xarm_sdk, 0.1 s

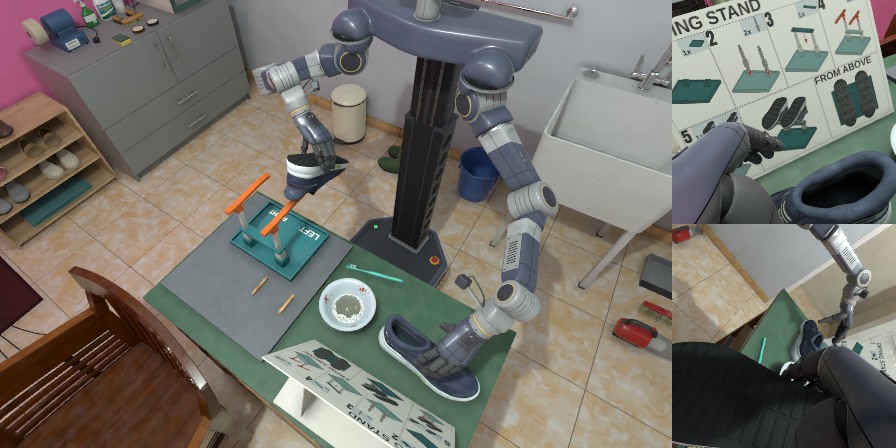R 385 -111 295, 25 1 -97, -5 100 0, 85, tips 15 -3 124, 21 98 126, 4 96 125, -12 96 122, -28 98 106. L 601 419 138, 0 -42 -91, -100 -1 0, 96, tips 15 12 123, 21 -105 124, 4 -106 125, -13 -106 121, -28 -104 102. Base. Camera 954 458 1039, -45 -40 -80, -62 78 -5
right.set_servo_cartesian([384.6, -111.1, 294.6, 179.9, 14.3, -177.2])
right.set_gripper_position(750)
right.move_thumb(14.5, -2.6, 124.4)
right.move_index(21.0, 97.8, 126.5)
right.move_middle(3.9, 96.4, 125.2)
right.move_ring(-12.3, 95.8, 122.0)
right.move_little(-27.9, 98.4, 105.5)
left.set_servo_cartesian([600.6, 418.6, 137.8, 179.9, -25.1, -89.5])
left.set_gripper_position(850)
left.move_thumb(15.1, 11.7, 123.2)
left.move_index(21.0, -105.4, 124.3)
left.move_middle(4.3, -105.7, 124.9)
left.move_ring(-12.6, -106.4, 121.5)
left.move_little(-27.8, -103.9, 102.5)
base.move(0.0, 0.0, 0.0)

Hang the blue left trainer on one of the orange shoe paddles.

right.set_servo_cartesian([415.2, -107.7, 288.1, 179.6, 14.8, -177.8])
right.set_gripper_position(615)
right.move_thumb(14.3, 37.3, 121.4)
right.move_index(20.6, 81.6, 128.4)
right.move_middle(4.3, 83.6, 124.3)
right.move_ring(-12.2, 90.1, 122.6)
right.move_little(-28.0, 97.3, 105.9)
left.set_servo_cartesian([600.8, 418.6, 137.5, 179.8, -25.1, -89.5])
left.move_thumb(15.3, 11.5, 123.5)
left.move_index(21.0, -105.5, 124.3)
left.move_ring(-12.6, -106.0, 122.3)
left.move_little(-28.5, -103.4, 102.7)
base.move(-0.2, 0.1, 0.0)
